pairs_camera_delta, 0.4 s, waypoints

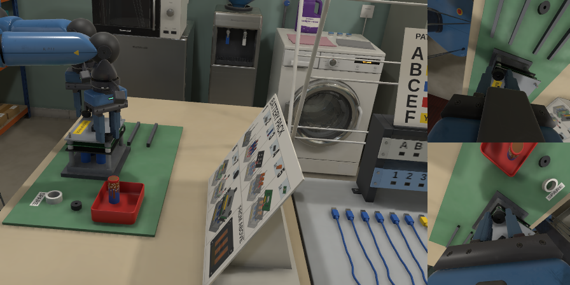R -272 -19 1113, -7 90 43, -72 26 -65, 31. L -363 -88 1238, -7 90 43, 99 1 14, 31. Base. Camera 1414, 7 -90 -43

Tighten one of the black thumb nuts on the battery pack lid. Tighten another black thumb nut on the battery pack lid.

R: position x=+0 y=+0 z=+0 rotation rx=+2.8 ry=-39.1 rz=-19.2 | L: position x=+0 y=+0 z=-1 rotation rx=+3.1 ry=-39.4 rz=-18.9 | base forward=+0 left=+0 turn_left=+0.0
